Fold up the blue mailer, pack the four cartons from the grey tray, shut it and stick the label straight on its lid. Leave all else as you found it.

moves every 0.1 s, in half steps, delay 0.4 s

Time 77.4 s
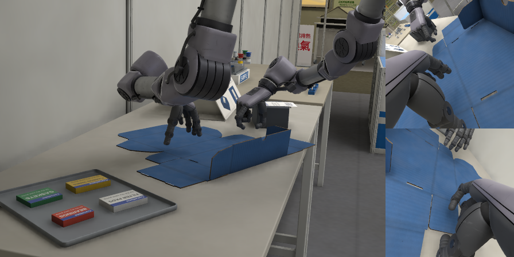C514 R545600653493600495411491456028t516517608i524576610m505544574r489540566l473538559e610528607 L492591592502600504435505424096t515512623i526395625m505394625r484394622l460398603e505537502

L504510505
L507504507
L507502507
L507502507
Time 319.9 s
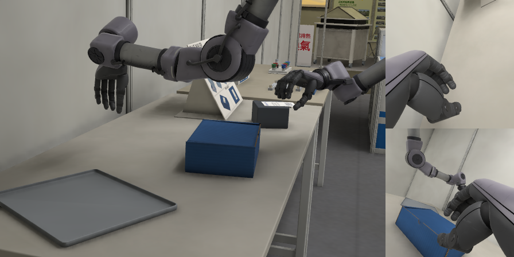C514 R573569619450567445434430474032t515524625i523570625m505571626r487571622l467571609e667513619 L452572590500600500531500405024t515472624i522433625m505433625r487433622l468432609e519530518

R530498608509526508500
R530496615512528508500
R533494615513530506500
R535490618514530507500
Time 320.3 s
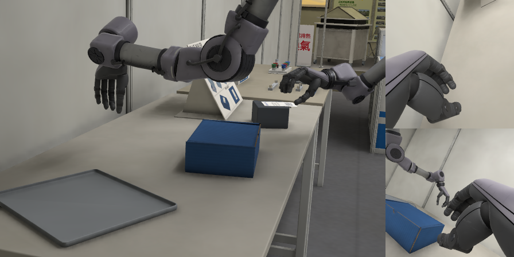C514 R578569641437564455436425484032t515523625i523570625m505571626r487571622l467571609e669509629 L452572590500600500531500405024t515472624i522433625m505433625r487433622l468432609e519530518

R538486621517530507500
R530488594514524504500
R513496542508512503500
hold
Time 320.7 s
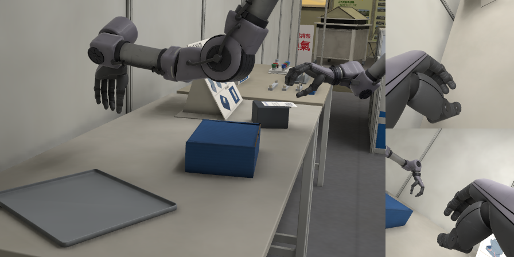C514 R585567667426562475438422491032t515523625i523570625m505571626r487571622l467571609e669503638 L452572590500600500531500405024t515472624i522433625m505433625r487433622l468432609e519530518

R497502498500502500500
hold
hold
R501500498 B501496497
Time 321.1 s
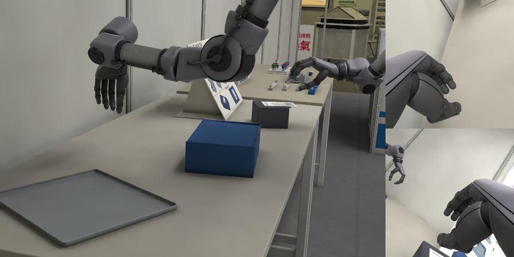C514 R590565684421561491439421493032t515523625i523570625m505571626r487571622l467571609e669500644 L452572590500600500531500405024t515472624i522433625m505433625r487433622l468432609e519530518

B505484490
B509471481
B512463475
B511465477
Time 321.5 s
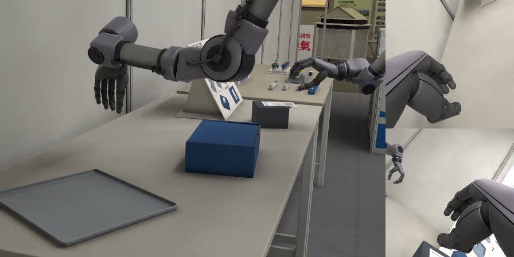C514 R589565684421561491439421493032t515523625i523570625m505571626r487571622l467571609e669500644 L452572590500600500531500405024t515472624i522433625m505433625r487433622l468432609e519530518

B507478486
L497500493500500500500
hold
hold
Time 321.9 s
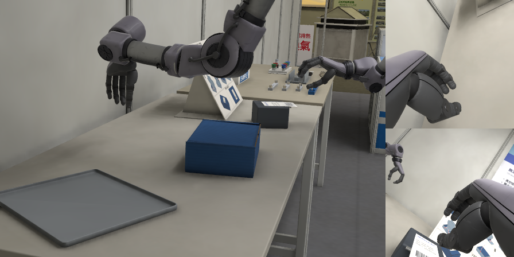C514 R600565697421561496439421497032t515523625i523570625m505571626r487571622l467571609e676500651 L457572612500600500525500403024t515472624i522433625m505433625r487433622l468432609e519530532

hold
hold
hold
R496540499
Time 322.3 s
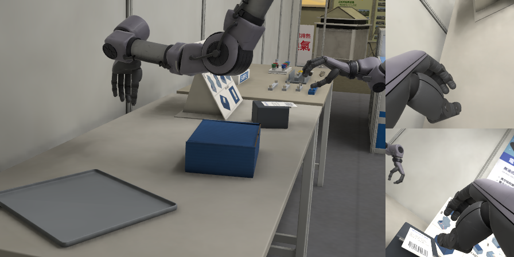C514 R603565700421561497439421498032t515523625i523570625m505571626r487571622l467571609e679500655 L458572617500600500524500403024t515472624i522433625m505433625r487433622l468432609e520530540

R490578501
R481590497
R478582497
R469556499
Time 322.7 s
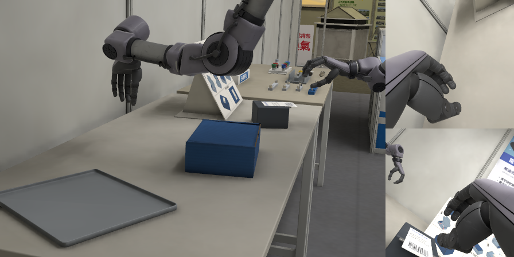C514 R603566700421561497439421497032t515523625i523570625m505571626r487571622l467571609e679500654 L458572617500600500524500403024t515472624i522433625m505433625r487433622l468432609e520530540

R461532498
R456516498
R460508500
R476502501
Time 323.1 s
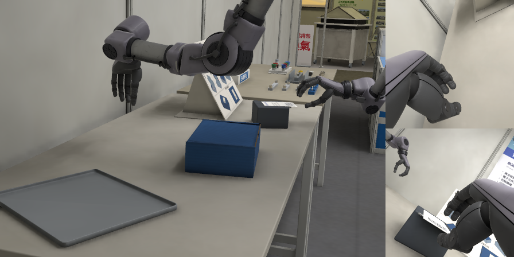C514 R600583700421561497439421498032t515523625i523570625m505571626r487571622l467571609e662519650 L458572617500600500524500403024t515472624i522433625m505433625r487433622l468432609e520530540

R493500500
hold
hold
Rt500503500i500499500m500498500r500498500l500498500
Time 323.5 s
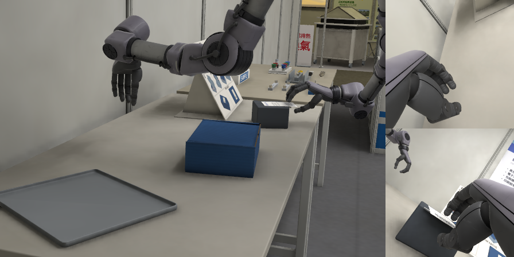C514 R590588699421561497439421498032t515523625i523570625m505571626r487571622l467571609e654524650 L458572617500600500524500403024t515472624i522433625m505433625r487433622l468432609e520530540

Rt500506500i500495500m500494500r500495500l501495500
Rt500506500r500495500
Rt500506500i500495500m500494500r500495500l501495500
Rt500505500i500495500m500494500r500495500l501496500
Rt500505500i500495500m500494500r500495500l501496500
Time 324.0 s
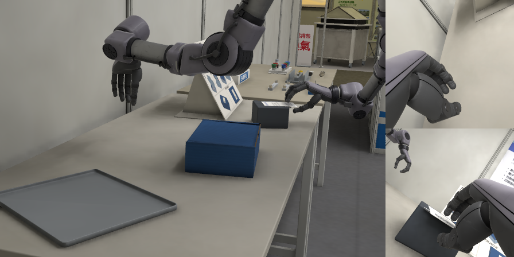C514 R589588699421561497439421498030t515524625i523570625m505570626r487570622l467570609e654524650 L458572617500600500524500403024t515472624i522433625m505433625r487433622l468432609e520530540

Rt500505500i500495500m500494500r500495500l501496500
Rt500505500i500495500m500497500r500494500l501496500
Rt500506500i500495500m500499499r500494500l501496500
Rt500506500i500495500r501494500l501496500
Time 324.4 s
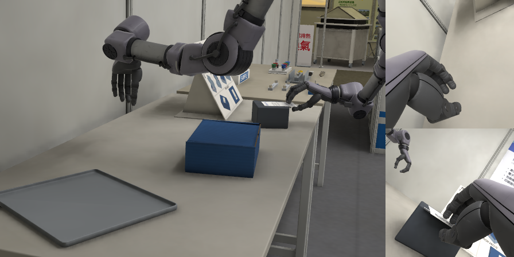C514 R589588699421561497439421498018t515531625i522564625m505563626r488564622l468565609e654524650 L458572617500600500524500403024t515472624i522433625m505433625r487433622l468432609e520530540

Rt500506500i500499500r501494500l501496500
Rt500503498i500497499m500498499r500498499l501495500
Rt501508497i500495498m500497499r500496498
Rr500495498
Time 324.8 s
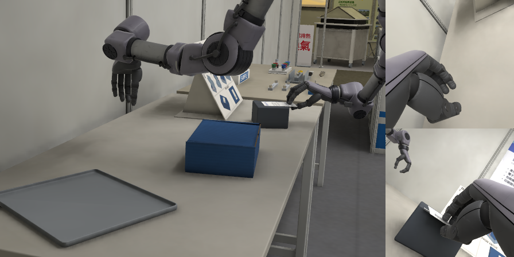C514 R589587699421561497439421498007t515538625i521559626m505560626r488557622l469559609e654524650 L458572617500600500524500403024t515472624i522433625m505433625r487433622l468432609e520530540

Rr500498499
hold
Rr500497499
Ri500495498m500497499
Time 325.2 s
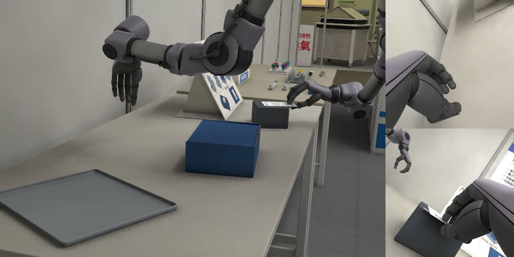C514 R589587699421561497439421497005t515539624i521558626m505559625r488556622l470554609e654524650 L458572617500600500524500403024t515472624i522433625m505433625r487433622l468432609e520530540

Rt501508497i500494498
Rt501509497m500496499
Rt501510497i499494498
Rt501509497i499493498r500496498
hold
Rt501508497m500495498
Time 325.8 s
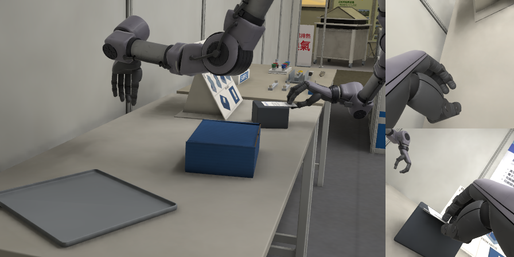C514 R589587699421561497439421497003t515540624i521558625m505559625r488556622l471554609e654524650 L458572617500600500524500403024t515472624i522433625m505433625r487433622l468432609e520530540

R500500500
R502476501
R506446502
R513414502r500499500
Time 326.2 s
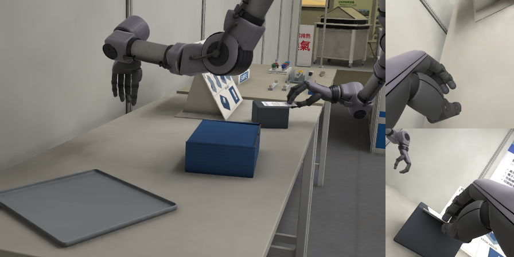C514 R590587699421561497439421497002t515541624i521558625m505559625r488556622l471554609e654524650 L458572617500600500524500403024t515472624i522433625m505433625r487433622l468432609e520530540

R516396501t501505498
R506396494500498500500
R491410485501496503500
R454444472499496504500
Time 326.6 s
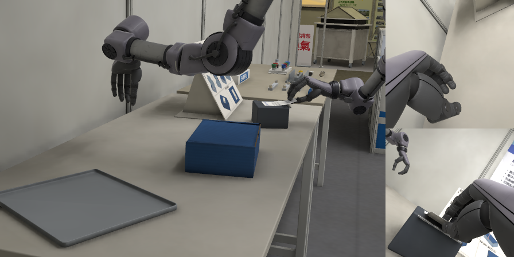C514 R589582699421561497439421497000t515544623i521555625m505556624r489552620l471554609e661520649 L458572617500600500524500403024t515472624i522433625m505433625r487433622l468432609e520530540

R417478462499494504500
R396490458499494504500
R393494459499492504500
R398494459499492504500
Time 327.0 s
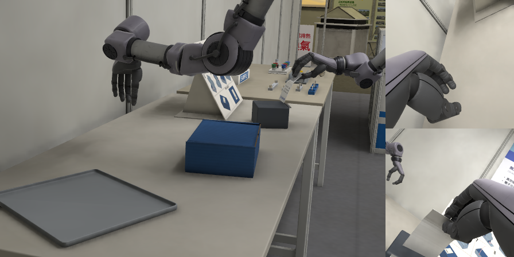C514 R591562699422562496438422497000t515544623i521555625m505556624r489553621l471554609e679498656 L458572617500600500524500403024t515472624i522433625m505433625r487433622l468432609e520530540

R398494459499492502500
R398494459499492502500
R398494459499492504500t500504499
R399496460499492504500
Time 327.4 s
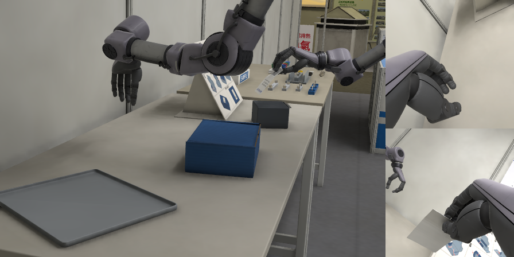C514 R571557689420560492440420494000t515544623i521555625m505556624r489553621l471554609e673509651 L458572617500600500524500403024t515472624i522433625m505433625r487433622l468432609e520530540

R398498459499492502500
R398502459499492502500
R398504459499492502500t500505498i500495498l500499500
R398504459499492502500m500497499
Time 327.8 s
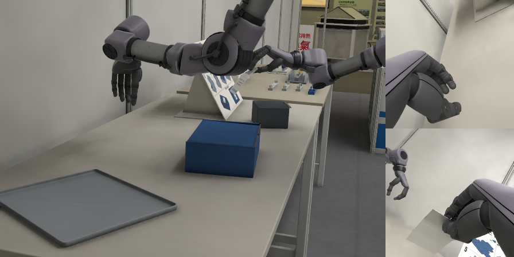C514 R548556680419558487443418491000t515544623i521555625m505556624r489553621l471554609e658524643 L458572617500600500524500403024t515472624i522433625m505433625r487433622l468432609e520530540

R398504459499492502500
R400506459499492502500
R400506459501492503500
R398506459501492503500
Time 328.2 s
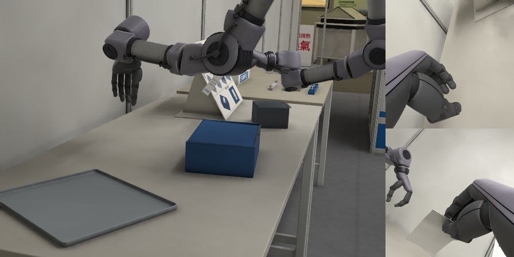C514 R525556671419556482445417489000t515543623i521555625m505556624r489553621l471553609e637534637 L458572617500600500524500403024t515472624i522433625m505433625r487433622l468432609e520530540

R396506458499492502500
R398506459499492502500
R405504462501494503500
R443502477500496500500
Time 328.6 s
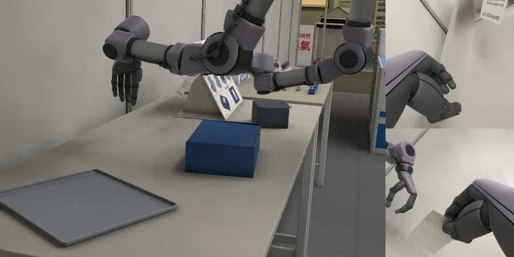C514 R503557662419554478447416486000t515543623i521554625m505556624r489553621l471553609e615538632 L458572617500600500524500403024t515472624i522433625m505433625r487433622l468432609e520530540

hold
R504502501
hold
hold
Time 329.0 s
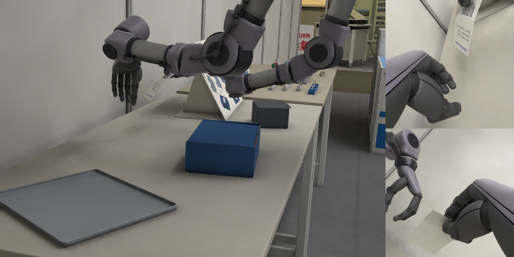C514 R480558652419552473450415483000t515543623i521554625m505556624r489553621l471553609e593535630 L458572617500600500524500403024t515472624i522433625m505433625r487433622l468432609e520530540

B496503497
B490509492
B483516485
B476522480
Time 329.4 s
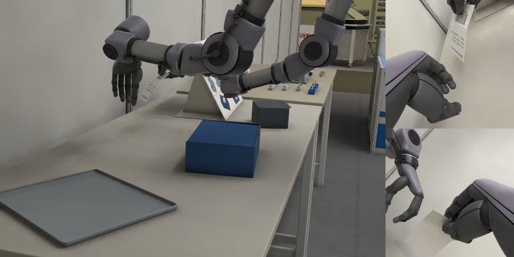C514 R479558651420553472450415483000t515543623i521554625m505556624r489553621l471553609e591535630 L458572617500600500524500403024t515472624i522433625m505433625r487433622l468432609e520530540

B471527475
B466532470
B460537465
B456541462
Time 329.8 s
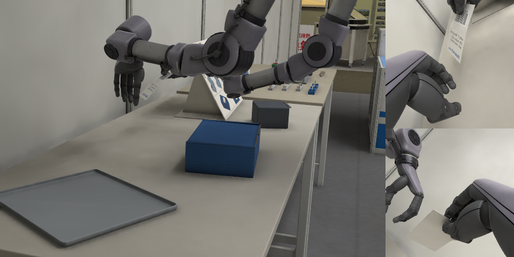C514 R482558649419553474449415484000t515543623i521554625m505556624r489553621l471553609e594535625 L461572616500600500521500402024t515472624i522433625m505433625r487433622l468432609e520530536

B454544460
B452546457
B452546457
B451547457
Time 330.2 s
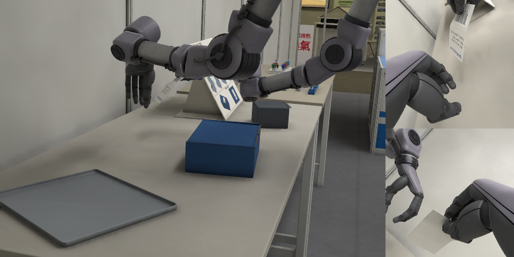C514 R494558639417553482448415489000t515543623i521554625m505556624r489553621l471553609e604535605 L470572608500600500512500401024t515472624i522433625m505433625r487433622l468432609e522530523

B451547457
Rt501505499m500496498 B453545458
B456542461
B460538465
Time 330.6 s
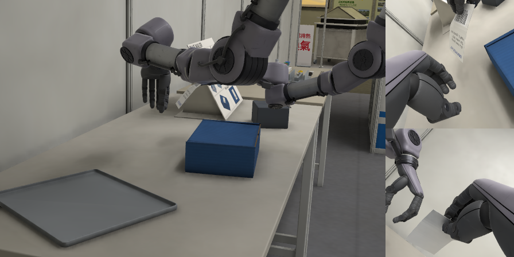C514 R510558623416553492447415495000t515543623i521554625m505556624r489553621l471553609e614535575 L482572595500600500500500400024t515472624i522433625m505433625r487433622l468432609e523530505

B465533470
B469529473
B474523477
B481517483
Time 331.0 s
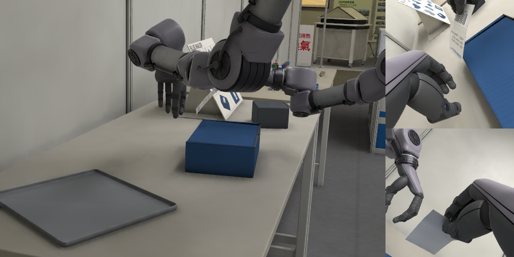C514 R524558605415553503447415502000t515543623i521554625m505555624r489553621l471553609e621535544 L492572580500600500487500401024t515472624i522433625m505433625r487433622l468432609e522530486

B487511489
B494505496
hold
hold
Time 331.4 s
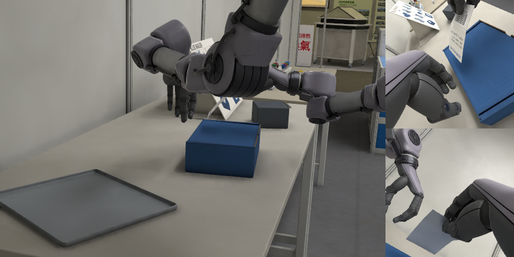C514 R531558591416553510447415507000t515543624i521554625m505555624r489553621l471553609e623535523 L498572570500600500479500402024t515472624i522433625m505433625r487433622l468432609e519530474

hold
hold
R491534511501504503500 L512504525500510500500
R486564522503508507500 L525508552500520500500
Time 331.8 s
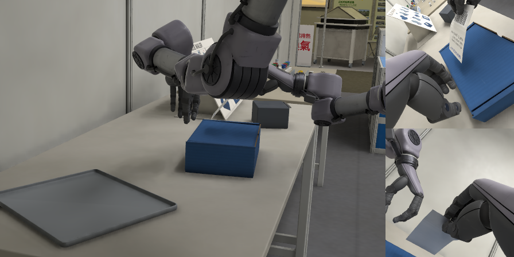C514 R533558589416553512448415508000t515543624i521554625m505555624r489553621l471553609e623535518 L499572567500600500477500403024t515472624i522433625m505433625r487433622l468432609e518530471

R496562517501506506500 L528506566500522500500
R514550504 L530508563500522500500
R522546495 L540518562500520500500
R521542497 L548526565500518500500
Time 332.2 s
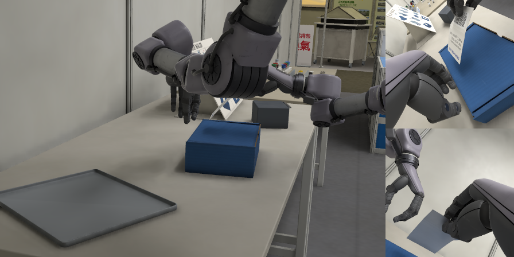C514 R533559589416553512448415508000t515543624i521555625m505555624r489553621l471553609e622534520 L499573568500600500476500403024t515472624i522433625m505433625r487433622l468432609e519529473

R517540499 L544530557502516501500
R514540497 L535534545502512501500
R509528497500500500500 L523536523
R503510499 L512530508
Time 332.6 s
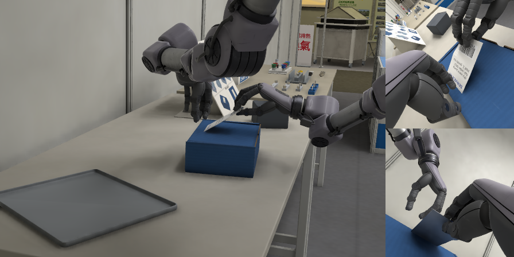C514 R534573591415550515451413509000t515543624i521554625m505555624r489553621l471553609e619532525 L508576584500600500458500409024t515472624i522433625m505433625r487433622l468432609e520522489

L503518499500500500500
L503516495
hold
L503516492t498498500
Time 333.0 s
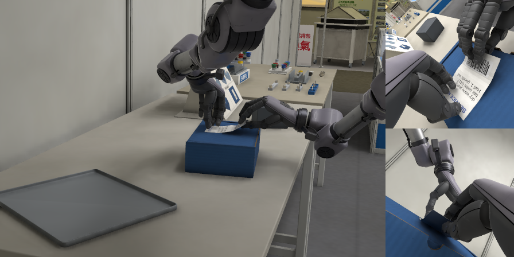C514 R537581591415550516451413509000t515543624i521554625m505555624r489553621l471553609e617529530 L515583594500600500450500413024t515472624i522433625m505433625r487433622l468432609e520513500

Ri500496499 Lt498497500
Rt500502500i500499500m500499500
R501498498t500499500i500501500m500501500 Li500499500
R503496499r500501500l500501500 Lt499493499i500501500m500501500
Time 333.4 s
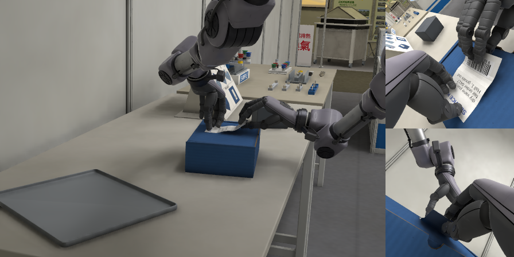C514 R537581591415550516451413509000t515543624i521554625m505555624r489553621l471553609e617529531 L515583595500600499450499413026t516474624i522433625m505434625r487433622l468432609e519511502

R506496499t500499500i500501500m500501500r500502500l500502500 Lt500489497i500504499m500502499
R514498497t500498500i500501500m500502500r500502500 Lt500487497i500505499m500503499
R523500494t500496500i500503500m500504500r500504500l499504500 Lt500488497
R530500494t501492499i500505500m500505500r499507500l499506500 Lt499494499
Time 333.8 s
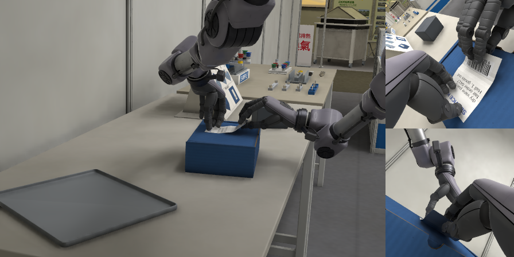C514 R537581591415550516451413509000t515543624i521555625m505555624r489553621l471553609e617529530 L515583595499600499450499413026t516474625i522433625m505433625r487433622l468432609e519511502

R532500495t501492499l499506500 Lt499500500
R532500495t501493499m500501501l499506500 Lt499504501i500498501m500498501
R530500494t500496500m500500501 Lt499506502i500497501
R520502494m500500501 Lt499509503i500495502m500497502
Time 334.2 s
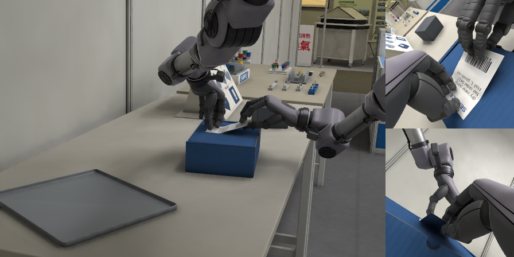C514 R538580591415550516451413509003t514539624i521557625m505558624r489555621l470555609e619531528 L515584594500600499450499413012t517464622i522438624m505437624r487433622l468432609e520511502

hold
R504500498t500501500 Lt499508502
Rt500503500
Rt500501500m500498500l500499500
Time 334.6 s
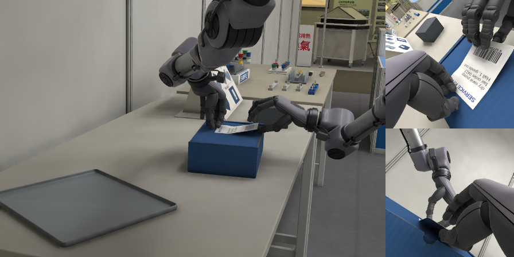C514 R543580590415550516451413509015t515530624i522561625m505561625r488561621l469561609e624533525 L516584595500600500450500413010t516463622i522439623m505437624r487433622l468432609e520512502

R498502499t500504500i500496500m500495500r500496501l501496500
R496502499t500504500m500495500
R493500500m500495500r500496500l501496500
R493500500t500504500i500496500m500495500r501494500l501496500
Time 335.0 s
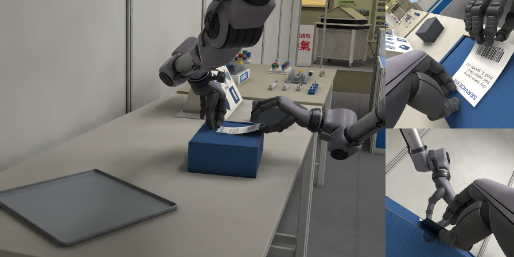C514 R545580590415550516451413509016t515530624i522561625m505561625r488561621l469563609e625533525 L516583595500600500450500413013t516465623i522438624m505436624r487433622l468432609e520512502

Ri500496501m500495500r501494500l501496500
Rt500503500i500496500m500496499l501496500
Rt500504501i500495500m500497500r500497499l501496500
hold
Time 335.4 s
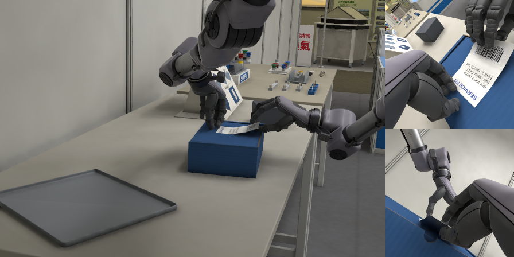C514 R545580590415550516451413509008t515534624i521558625m505557625r488558622l469559609e624533525 L516583595500600500450500413013t516466623i522438624m505436624r487433622l468432609e520512502

Rt500505500m500499500
Rt500504499i500498499m500498499r500498500l501497500 L499512490
Rt500508497i500495498m500497498r500496500l501496500 L498504492
Rt501511495i499493497m500495497 L500494493
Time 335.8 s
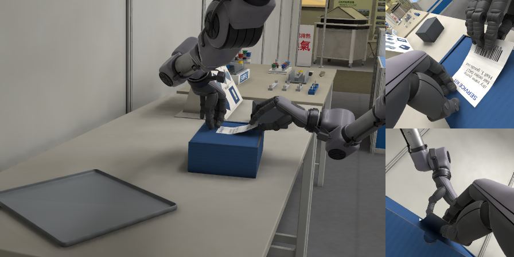C514 R544580590415550516451413509000t515537624i521553626m505552625r489552622l470554609e624533526 L516583595500600500450500413014t516466623i522438624m505436624r487433622l468432609e520512502

Rt501512495 L502482494
R498496499t502512496i499493498m500495498 L497470498t500502500i500499500m500499500
R494482501 L468470501500494500500
R489468502 L446478503500490500500
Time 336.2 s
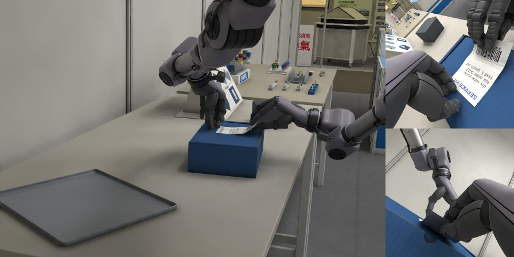C514 R544580590415550516451413509000t515539625i521552626m505552626r489550621l471551609e624533526 L516583594500600500450500413018t516468623i522436625m505435625r487433622l468432609e520512501

R482460502 L458488501
R478458505 L486496500500498500500
R477458506500502500500t502512496
R474460507500504500500
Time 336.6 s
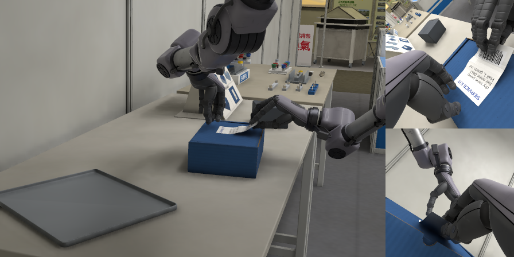C514 R544580590415550515451413509000t515539624i521551626m505551626r489547621l472549609e624533525 L515579594500600500451500413023t515472624i522434625m505434625r487433622l468432609e520514499

R471462505
R473466504502502501500
R483478503
hold
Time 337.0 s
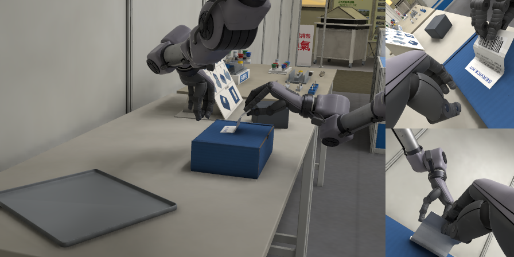C514 R539570591415550516451414509000t515540624i521550626m505550626r489547621l472549609e624534521 L508577594500600500454500411024t515473624i522434625m505434625r487433622l468432609e517512500

hold
hold
R522526495499504502500
R542552491 L503502502500502500500
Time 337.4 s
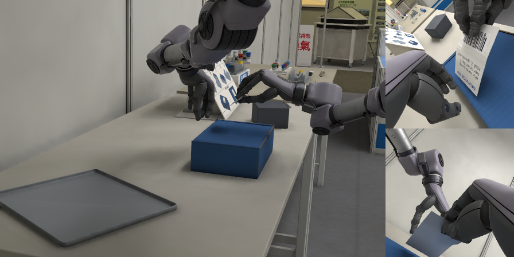C514 R533563592415550518451413510000t515540624i521550626m505550626r489547621l472549609e622534520 L508577594500600500454500411024t515473624i522434625m505434625r487433622l468432609e517512499

R541558489500502500500 L522504503500508500500
R529552493 L538502508500516500500
R522552495 L544504510500520500500
R519548496 L543506507500518500500
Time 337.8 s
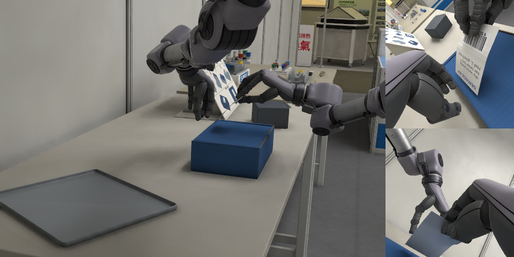C514 R535565592415550519452413511000t515540624i521550626m505550626r489547621l472549609e623534519 L508576594500600500454500411024t515473624i522434625m505434625r487433622l468432609e517512499

R511532498499500497500 L546518499500512500500
L544530491
L531536489
L515530495
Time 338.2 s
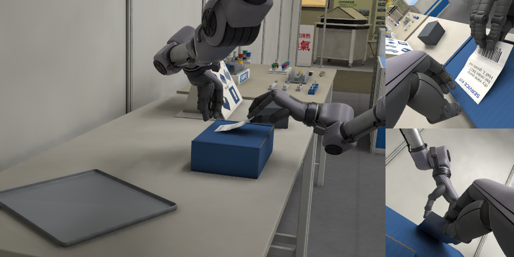C514 R543577590415549520452413511000t515540624i521550626m505550626r489547621l472549609e624534521 L515577595500600500446500416024t515473624i522434625m505434625r487433622l468432609e519510502

L503516499
hold
Lt499497500i500500501m500501500
Lt500492499i500502500m500502500
